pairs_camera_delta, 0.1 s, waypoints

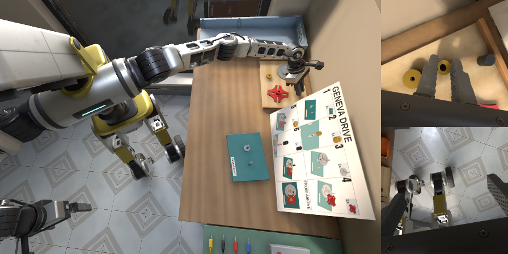R -373 276 568, 10 39 92, -90 42 -8, 110. L 519 -170 873, 48 65 60, -67 71 -23, 18. Base. Camera 824, -10 -39 -92

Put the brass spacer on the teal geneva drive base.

R: position x=+0 y=+0 z=+0 | L: position x=-6 y=-20 z=-51 rotation rx=+0.0 ry=+0.1 rz=+0.1 grip=-18 | base forward=+0 left=+0 turn_left=+0.0
